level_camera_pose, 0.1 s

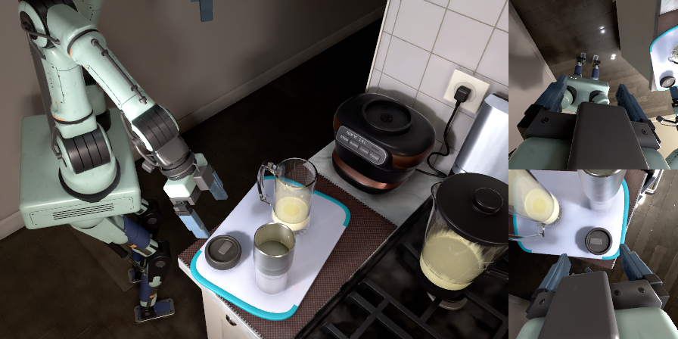R -74 731 570, 40 91 -13, -30 0 -95, 94. L -117 515 1030, 1 100 0, 32 0 -95, 94. Camera 868, 1 72 69, 100 -2 0
R481683393540591487470500405094 L471629508501600500532500405094

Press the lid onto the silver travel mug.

R482694389536593489471500404094
